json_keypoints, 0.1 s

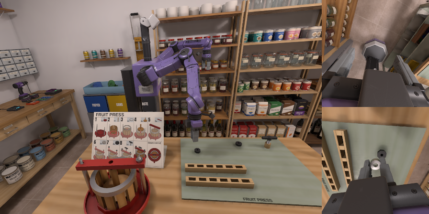R 360 -528 129, 1 0 -100, -23 97 -1, 23. L 540 216 371, 1 0 -100, 22 -98 1, 94. Base. Camera 274 -1226 625, -11 91 -40, 99 9 -7
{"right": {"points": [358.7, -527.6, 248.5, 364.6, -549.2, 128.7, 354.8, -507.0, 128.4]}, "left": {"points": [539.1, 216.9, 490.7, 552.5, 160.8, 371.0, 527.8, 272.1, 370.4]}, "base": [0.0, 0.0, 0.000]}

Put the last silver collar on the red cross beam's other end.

{"right": {"points": [307.6, -559.3, 268.4, 310.2, -569.9, 148.5, 305.6, -550.0, 148.3]}, "left": {"points": [539.1, 216.7, 490.3, 552.5, 160.7, 370.6, 527.9, 272.0, 370.1]}}
